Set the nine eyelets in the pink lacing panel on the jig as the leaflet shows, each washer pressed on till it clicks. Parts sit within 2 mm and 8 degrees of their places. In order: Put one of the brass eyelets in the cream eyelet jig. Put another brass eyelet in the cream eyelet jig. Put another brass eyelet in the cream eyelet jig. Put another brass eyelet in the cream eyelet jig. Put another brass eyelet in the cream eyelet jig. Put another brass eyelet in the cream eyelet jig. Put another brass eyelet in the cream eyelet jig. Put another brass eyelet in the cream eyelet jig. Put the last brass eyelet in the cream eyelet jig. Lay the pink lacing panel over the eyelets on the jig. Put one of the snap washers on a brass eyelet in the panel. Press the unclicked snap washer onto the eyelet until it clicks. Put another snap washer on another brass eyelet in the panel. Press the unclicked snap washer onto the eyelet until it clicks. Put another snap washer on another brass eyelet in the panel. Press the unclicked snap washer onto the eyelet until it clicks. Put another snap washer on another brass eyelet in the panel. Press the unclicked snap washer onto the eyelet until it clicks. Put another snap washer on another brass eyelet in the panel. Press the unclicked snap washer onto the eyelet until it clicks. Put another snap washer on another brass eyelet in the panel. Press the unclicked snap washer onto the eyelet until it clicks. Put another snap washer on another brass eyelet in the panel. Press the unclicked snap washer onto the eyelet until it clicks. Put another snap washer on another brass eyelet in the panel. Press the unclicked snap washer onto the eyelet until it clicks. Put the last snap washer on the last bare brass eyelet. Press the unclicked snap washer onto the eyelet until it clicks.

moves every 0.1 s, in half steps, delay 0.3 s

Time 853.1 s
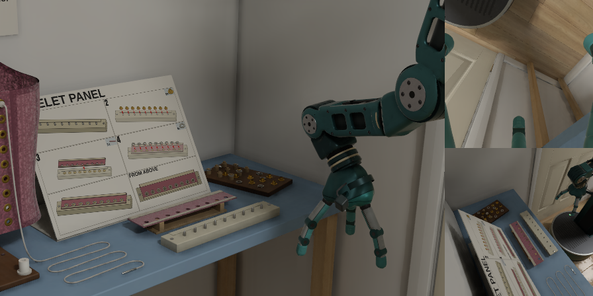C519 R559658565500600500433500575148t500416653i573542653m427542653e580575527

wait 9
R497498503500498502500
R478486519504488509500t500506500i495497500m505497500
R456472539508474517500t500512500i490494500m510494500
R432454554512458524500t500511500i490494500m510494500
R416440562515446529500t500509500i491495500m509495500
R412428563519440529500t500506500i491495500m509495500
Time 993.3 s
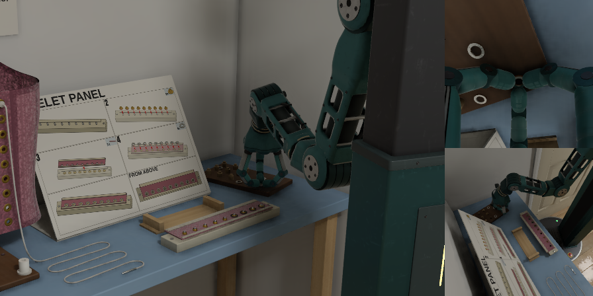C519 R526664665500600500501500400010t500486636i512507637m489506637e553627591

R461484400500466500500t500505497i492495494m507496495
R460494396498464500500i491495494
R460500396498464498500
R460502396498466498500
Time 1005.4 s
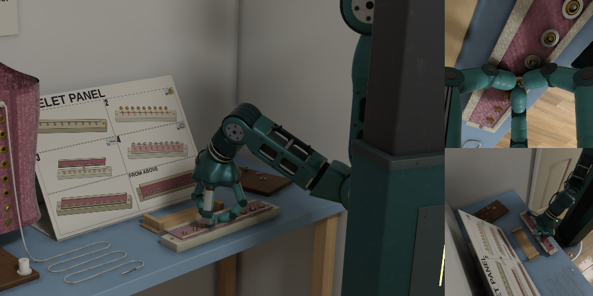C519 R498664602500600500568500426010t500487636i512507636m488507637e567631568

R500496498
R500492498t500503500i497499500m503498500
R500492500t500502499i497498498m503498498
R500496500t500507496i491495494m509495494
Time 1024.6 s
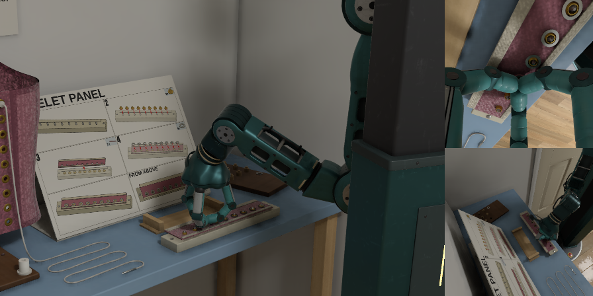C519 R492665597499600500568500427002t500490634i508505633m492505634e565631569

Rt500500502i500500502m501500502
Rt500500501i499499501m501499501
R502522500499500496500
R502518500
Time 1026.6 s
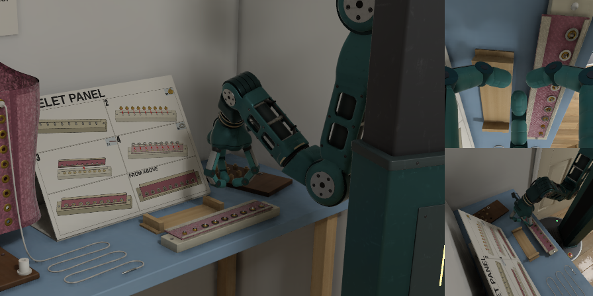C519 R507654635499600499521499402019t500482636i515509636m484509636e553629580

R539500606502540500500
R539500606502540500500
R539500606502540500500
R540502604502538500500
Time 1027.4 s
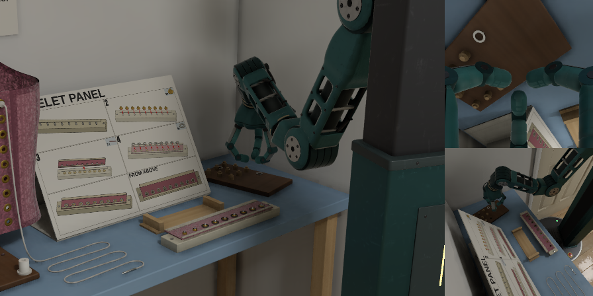C519 R523655678500600499467499406019t500482636i515509636m484509636e545620607

R506534515502512500500
R501522504
hold
hold
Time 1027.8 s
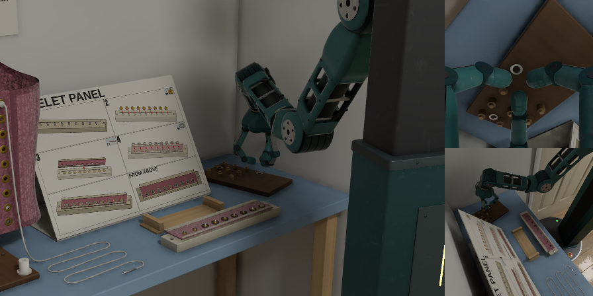C519 R526662688500600499451499413019t500482636i515509636m484509636e544616613

hold
R498510500
R498520500
R498522500
R500518500
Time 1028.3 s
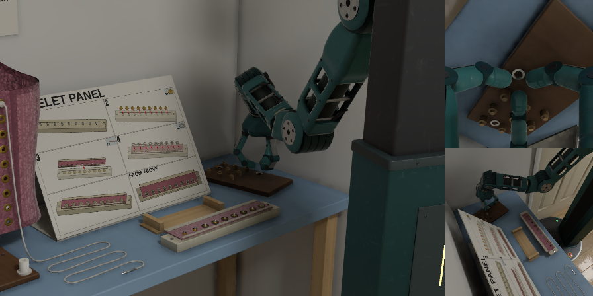C519 R526663688500600500451500413019t500482636i515509636m484509636e544616613

R500510500
hold
hold
Rt500505500i496498500m504497500
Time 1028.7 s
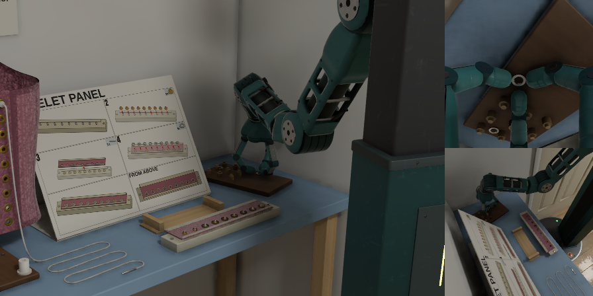C519 R526668688500600500451500413019t500482636i515509636m484509636e545616612

hold
Rt500505500i496498500m504497500
Rt500504500i496498500m505497500
Rt500504500i496498500
Rt500500499i498499499m502499498
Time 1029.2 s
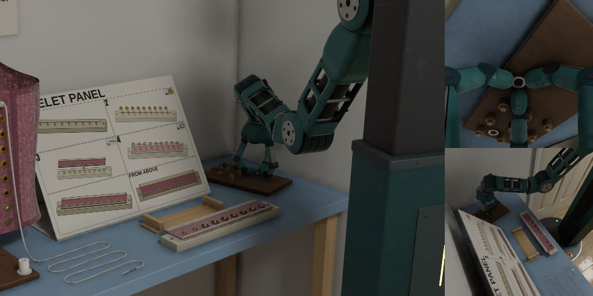C519 R526668688500600500451500413012t500486636i513507636m488507637e545616612

Rt500503497i495497496m505497495
Rt500505495i493496493m508495493
R500492500t500503497i495497495m506497495
R500472500
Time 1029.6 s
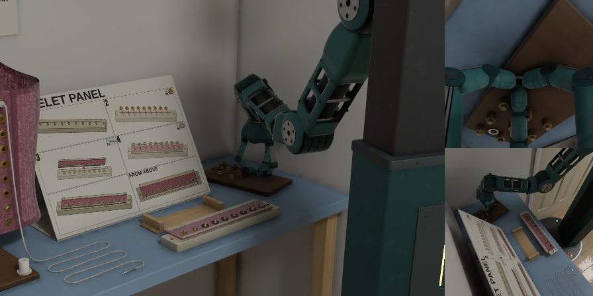C519 R526667688500600500451500413010t500487637i512507637m488507637e545616612

R495450487500492500500
R483436463500478500500
R473442434500468500500
R463464410500462500500t500504497i493496495m507496495
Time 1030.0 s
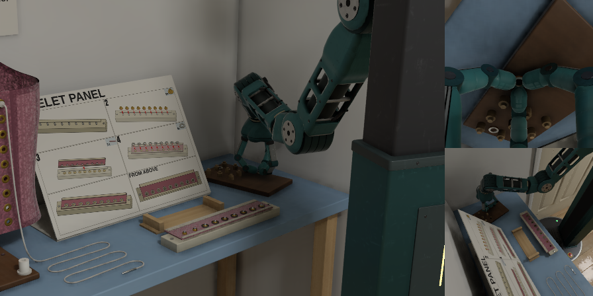C519 R526664688500600500451500413010t500487636i512507636m488507637e544616612

R458486397500462498500t500505497m508496495
R457496391498462498500i492495495m508495494
R455500391498462500500
R455502391498460500500
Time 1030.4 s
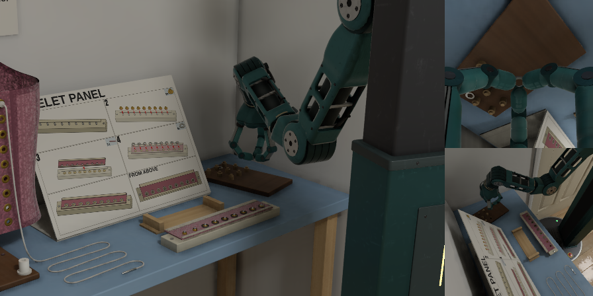C519 R520654673500600501473501404010t500487636i512507636m488507637e545623600

R457502391498460500500
R457502391498460500500
R455502391498462500500
R455502393498462500500
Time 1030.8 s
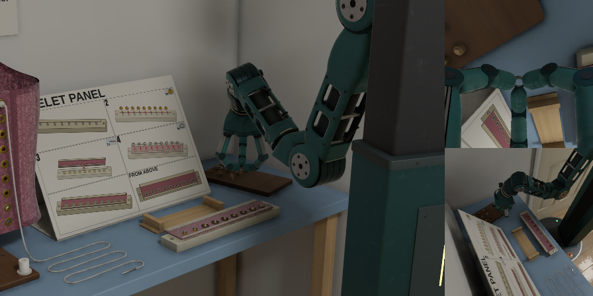C519 R511654651500600501500501400010t500487636i512507637m488507637e549628586

R455502393498462500500
R455500391498462500500
R455500391498462500500
R455502393498462500500
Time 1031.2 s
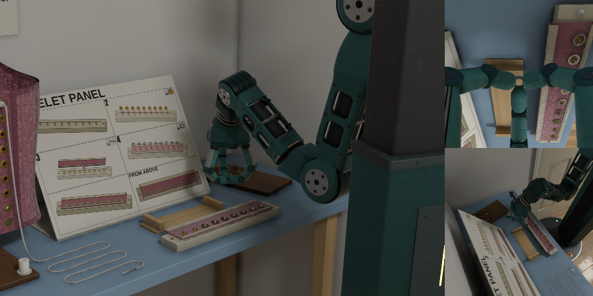C519 R502654629500600501527501404010t500487636i512507637m488507637e553630576

R458506397498462500500
R460512405496466501500
R469520425496472501500
R479526453498480500500
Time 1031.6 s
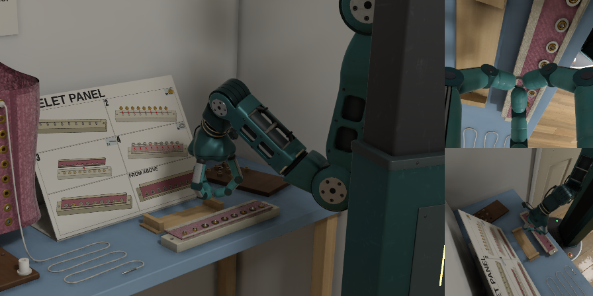C519 R493654606500600501552501415010t500487636i512507637m488507637e556630572

R491524477498490500500
R496516493498496500500t500503498i494497495m506497496
R500508498
R500504500
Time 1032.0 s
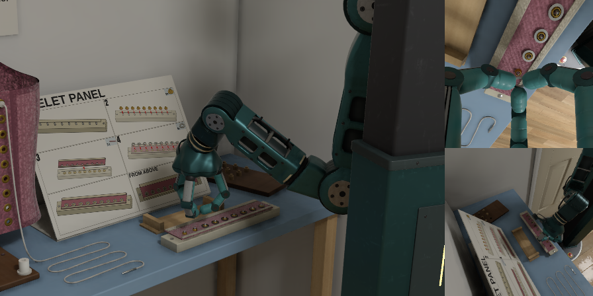C519 R488658593500600501567500426010t500487636i512507637m488507637e558631570

hold
hold
R500512502t500504498i493496495m507496495
R500522502t500508495i488493491m512493491
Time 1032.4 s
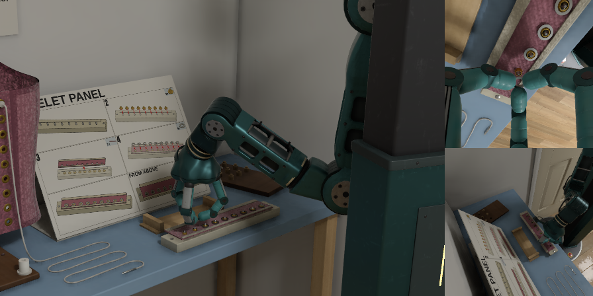C519 R488659592500600500568500426010t500487636i512507636m488507637e558631570

R500522502t500510493i485492488m515492488
R500516500t500508495i489493491m511493491
R500510500t500503498i496498497m504498497
Rt500499500i501500500m499500500
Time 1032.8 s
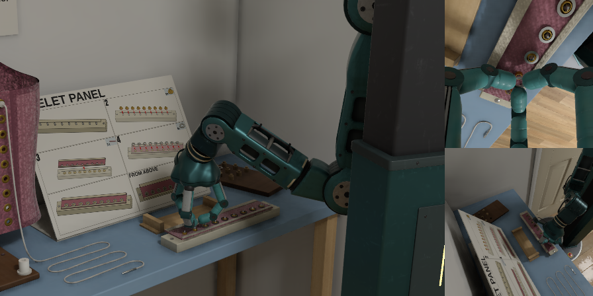C519 R488662593500600500568500426010t500487636i512507636m488507637e559631570

Rt500498500i501501500m499501500
Ri502501500m498501500
Rt500498500
R500498500
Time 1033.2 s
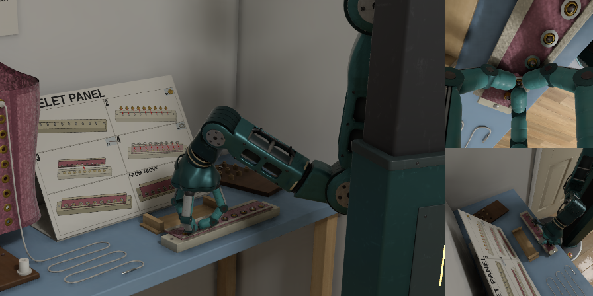C519 R488664593500600500567500426010t500487636i512507636m488507636e560631570

R500494500
R500490498
hold
hold
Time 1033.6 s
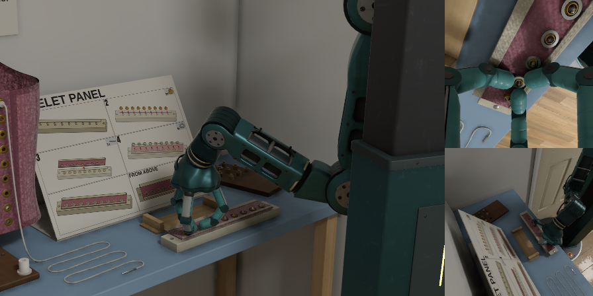C519 R488664593500600500567500426014t500485636i514508636m487508636e560631570

hold
Rt500501500i499499500m501499500
Rt500504498i495497497m505497497
Rt500502500i498499500m502499500
Rt500502499i497498498m503498498
Rt500507496i492495494m509495494
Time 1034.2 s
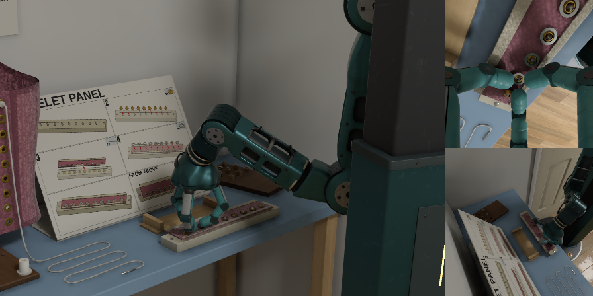C519 R488663592500600500567500426014t500485636i513508636m487508636e560631570

Rt500501500i499500500m501499500
Rt500504498i495497497m505497497
Rt500497503i503502504m497502504
Rt500498502
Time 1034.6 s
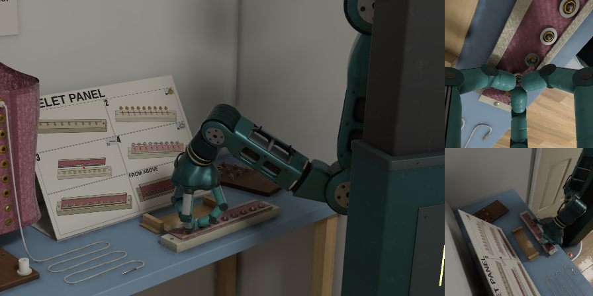C519 R488663592500600500567500426001t500491634i507504633m493504633e560631570

R500504500
R500514500
R500528500
R500528500
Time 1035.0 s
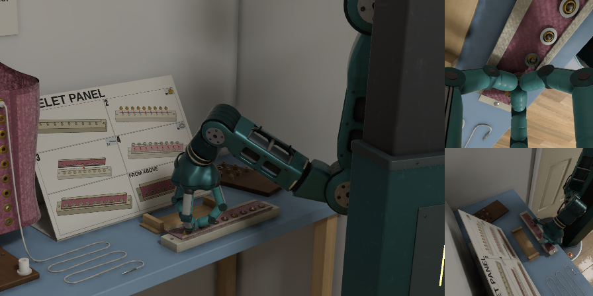C519 R487663592500600500567500426006t500488636i510506636m491505637e560631570

Rm499501501
hold
Rt500501501i498499500m502499500
Rt500503499i495497498m505497498
